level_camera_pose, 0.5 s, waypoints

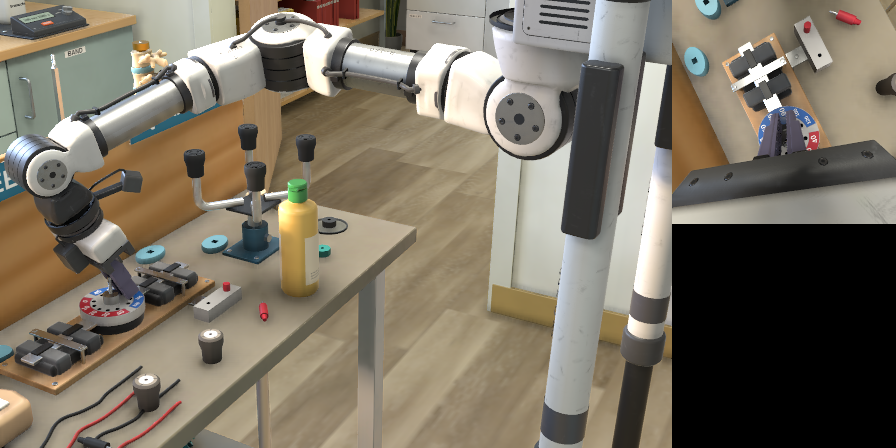R -291 587 1092, 30 90 31, 72 0 -70, 9. Base. Camera 641, 0 41 91, 100 1 0
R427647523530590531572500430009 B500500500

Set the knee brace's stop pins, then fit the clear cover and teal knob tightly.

R427648523530590530572499430024
